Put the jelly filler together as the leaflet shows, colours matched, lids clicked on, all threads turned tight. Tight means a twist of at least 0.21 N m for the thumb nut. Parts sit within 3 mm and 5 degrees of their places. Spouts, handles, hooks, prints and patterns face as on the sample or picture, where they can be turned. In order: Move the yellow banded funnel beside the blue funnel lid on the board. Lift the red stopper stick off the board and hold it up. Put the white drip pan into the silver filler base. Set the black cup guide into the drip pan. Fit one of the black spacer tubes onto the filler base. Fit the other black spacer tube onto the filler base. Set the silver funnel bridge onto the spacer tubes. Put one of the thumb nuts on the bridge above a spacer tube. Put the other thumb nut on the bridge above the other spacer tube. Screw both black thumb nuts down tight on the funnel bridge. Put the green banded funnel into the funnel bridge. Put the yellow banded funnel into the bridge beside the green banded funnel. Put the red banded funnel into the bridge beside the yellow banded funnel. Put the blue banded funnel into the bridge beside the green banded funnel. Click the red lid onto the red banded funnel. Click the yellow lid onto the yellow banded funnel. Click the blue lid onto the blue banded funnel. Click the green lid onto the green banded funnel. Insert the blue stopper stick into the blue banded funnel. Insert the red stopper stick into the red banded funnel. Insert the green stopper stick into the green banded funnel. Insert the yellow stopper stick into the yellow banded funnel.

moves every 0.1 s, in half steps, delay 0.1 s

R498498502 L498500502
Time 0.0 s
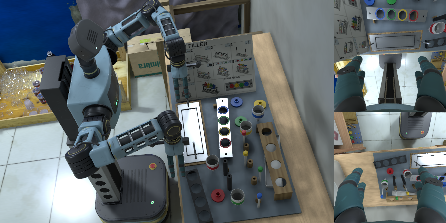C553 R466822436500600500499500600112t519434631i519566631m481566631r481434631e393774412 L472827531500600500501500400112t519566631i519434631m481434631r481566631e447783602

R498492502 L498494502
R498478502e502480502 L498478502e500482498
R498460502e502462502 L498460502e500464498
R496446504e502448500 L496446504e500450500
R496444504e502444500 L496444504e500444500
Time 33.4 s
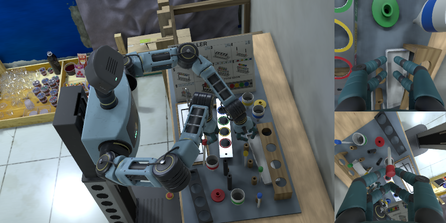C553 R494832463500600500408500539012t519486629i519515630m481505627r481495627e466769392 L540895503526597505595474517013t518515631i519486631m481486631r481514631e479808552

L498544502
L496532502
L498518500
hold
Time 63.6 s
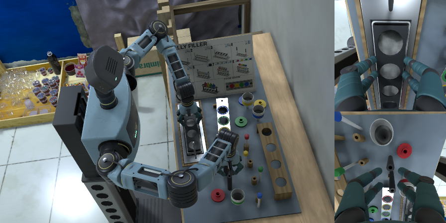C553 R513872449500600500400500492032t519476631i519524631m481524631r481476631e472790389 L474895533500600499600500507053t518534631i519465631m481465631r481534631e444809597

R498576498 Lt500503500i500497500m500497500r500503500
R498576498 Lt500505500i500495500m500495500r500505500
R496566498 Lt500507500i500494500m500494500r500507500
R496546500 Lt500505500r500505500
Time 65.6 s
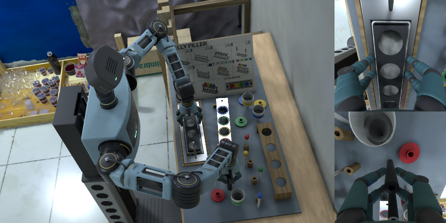C553 R513887448499600500400499492014t519486631i519516632m481506628r481493628e474798392 L474895533500600499600500507068t518542631i519458631m481459631r481542631e444809597

hold
hold
R498482500t500512495i500480491m500492496r500508496 L498484500
R496462500500502500500t500514495i500478490m500490495r500510495 L500466502502498500500
R494428506500504500500 L505436518502490500500
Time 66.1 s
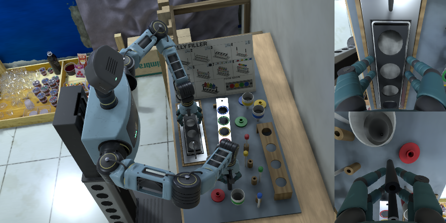C553 R513885448499600500400499492013t519487631i519516632m481506628r481494628e474797391 L475894533500600499600500507068t518542631i519458631m481459631r481542631e444808597

R487402511500508500500i500478490m500490495e491448491 L510414537502480500500
R476386526500516500500 L518398557500470500500
R463382542500524500500 L523392572500462500500
R448388559500536500500t500512495i500480491m500492496r500508496 L527390582500456502500
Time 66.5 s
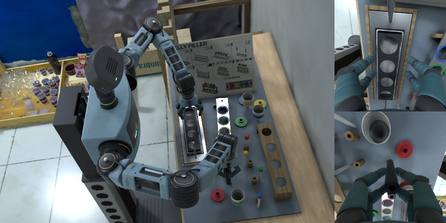C553 R510869452500600501400500500013t519487631i519516632m481505628r481494628e473788390 L477879541501600499598500521068t518542631i519458631m481459631r481542631e434804601

R437396572500544500500 L528390586502454502500
R430402582500548502500i500481492m500493497r500507497 L528390588502454502500
R428406585500550502500 L528390586502454500500
R426408587500552502500 L527398580502456500500
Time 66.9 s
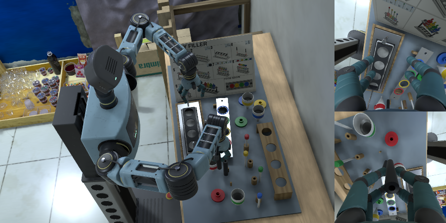C553 R500853464500600500403500524013t519487631i519516632m481506628r481494628e472779395 L482862554500600499590500544068t518542631i519458631m481459631r481542631e424801604

R424408585500552502500t500511495e496440560 L523408570502462500500
R424410585500552502500 L516428553502470500500
R426414583500552500500 L512448537502478500500
R433426574502546500500t500512495i500479491m500492496r500508496 L505470520
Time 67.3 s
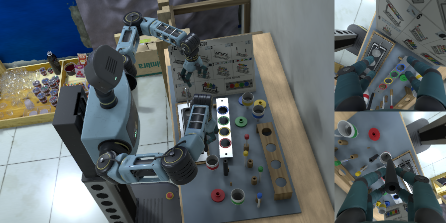C553 R489839477500600500414500550013t519487631i519516632m481506628r481494628e471770404 L485850564500600500580500560068t518542631i519458631m481459631r481542631e420800605

R444444560502538500500t500513495i500478490m500491495r500509495
R461476541502526502500m500490495 L500494502
R476506526502516502500
R487522513
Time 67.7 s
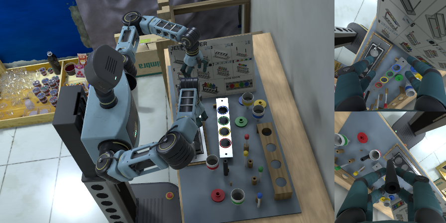C553 R482833485500600500423500564013t519487631i519516631m481505628r481494628e470765411 L486848566500600500578500562068t518542631i519458631m481459631r481542631e420799605

R494522504
R496514500
hold
hold
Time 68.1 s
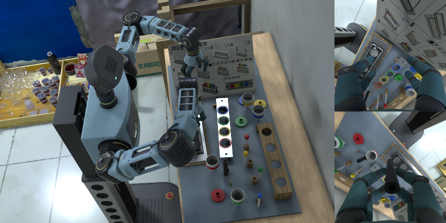C553 R482836486500600501424499565013t519487631i519516631m481505628r481494628e471766412 L486848566500600501578500562068t518542631i519458631m481459631r481542631e420799605

hold
R498514498
R498530496
R496554496502500502500
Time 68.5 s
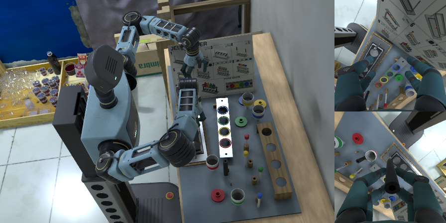C553 R482839486500600501424499565013t519487631i519516631m481505628r481494628e471767412 L486848566500600500578500562068t518542631i519458631m481459631r481542631e420799605

R496568496504500502500
R496568496
R496558496
R496542496
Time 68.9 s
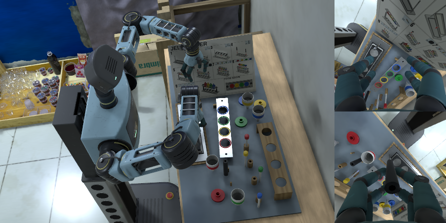C553 R481849486498600502424497565013t519487631i519516631m481505628r481494628e473771412 L486848566500600501578500562068t518542631i519458631m481459631r481542631e420799605

R496526498
R498514498
hold
hold
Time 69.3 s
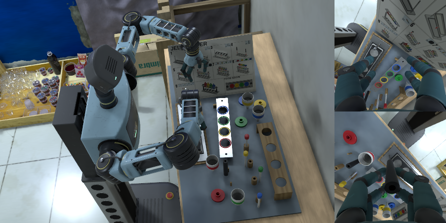C553 R481852486498600502424497565013t519487631i519516631m481505628r481494628e474773413 L486848566500600500578500562068t518542631i519458631m481459631r481542631e420799605

hold
hold
R496508498500500502500
R496516498
R496520498
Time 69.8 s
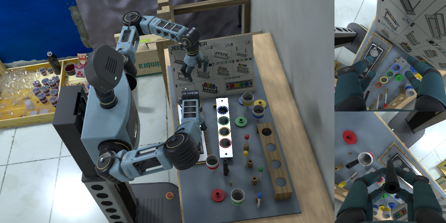C553 R481854486498600502424497565013t519487631i519516631m481505628r481494628e474773413 L486848566500600501578500562068t518542631i519458631m481459631r481542631e420799605

R498520498
hold
hold
hold
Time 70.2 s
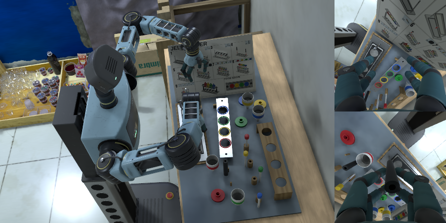C553 R481856486497600502424497565013t519487631i519516631m481505628r481494628e475774413 L486848566500600501578500562068t518542631i519458631m481459631r481542631e420799605

hold
R498516498
R498536500502500500500
R498568500
R498592498
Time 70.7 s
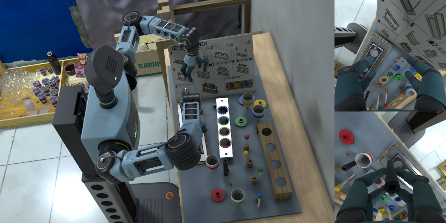C553 R481861486497600503424496565013t519487631i519516632m481505628r481494628e476777414 L486848566500600501578500562068t518542631i519458631m481459631r481542631e420799605

R498608498
R496610498
R496596498500498498500
R496576498
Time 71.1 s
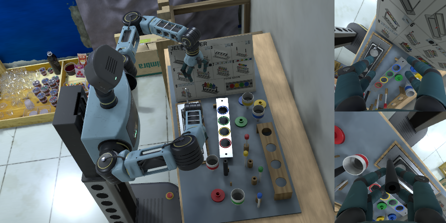C553 R481876486497600503424496565013t518487631i519516631m481505628r481494628e478785418 L486848566500600501578500562068t518542631i519458631m481459631r481542631e420799605

R496552498i500477489
R496532498
R496518498
hold
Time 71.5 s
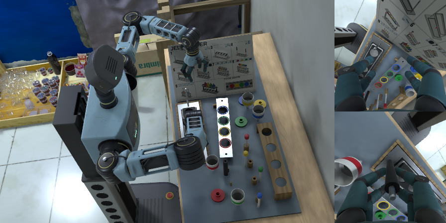C553 R481884486498600503424497565013t518487631i519516631m481505628r481494628e479789420 L486848566500600501578500562068t518542631i519458631m481459631r481542631e420799605

hold
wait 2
Rt500507498i500488496m500495498r500505498
Rt500501500i500501500m500499500r500499500
Rt500498500i500502500m500502500r500498500
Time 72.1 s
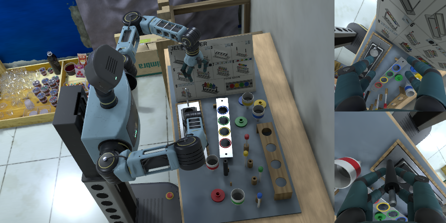C553 R481885486498600503424497565014t518486631i519516631m481506628r481493628e479789420 L486848566500600500578500562068t518542631i519458631m481459631r481542631e420799605

R498498498t500496500i500504500m500504500r500496500
Rt500492499i500508499m500511501r500491501
Rt500492499i500507499m500512502r500489502
Rt500496499i500503499m500511502r500490502
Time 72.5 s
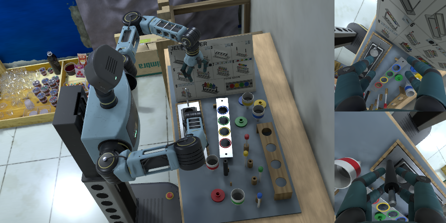C553 R481885486498600503424497565026t518480631i519522631m481512629r481487629e479789420 L486848566500600500578500562068t518542631i519458631m481459631r481542631e420799605

Rt500499500m500508502r500493502
R498492498i500499500 L501500488500498500500t500489500i500512500m500512500r500488500
R498478498r500497501 L504502474500494500500
R498450498e493466489 L512506445500490500500t500489500i500512500m500512500r500488500
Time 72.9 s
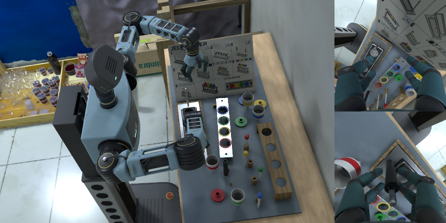C553 R481884486498600503424497565030t518477631i519523631m481521631r481479631e479788420 L486848565500600500578500562057t518537632i519463631m481463631r481537631e421799605

R498418498m500501500 L522510411500484500500t500495500i500504500m500504500r500496500e575486481
R496394496 L530514382500478500500t500495499i500507499m500507499r500493499
R492382495 L535516364500474500500t500495500i500505500m500505500r500495500
R473388490 L536518354500472500500t500495500i500505500m500505500r500495500
